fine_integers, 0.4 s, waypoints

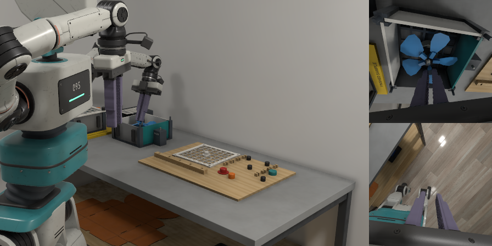R 330 -174 1189, 0 0 -100, 0 -100 0, 26. L 108 698 947, -11 -43 -90, 97 -23 0, 9. Base. Camera 761 -1284 1521, -21 94 -27, 97 23 2
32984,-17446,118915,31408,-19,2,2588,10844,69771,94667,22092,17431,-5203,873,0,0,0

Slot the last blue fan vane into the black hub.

32985,-17412,118897,31406,-21,3,2588,10866,69764,93786,22111,17437,-5149,0,-69,-3,2
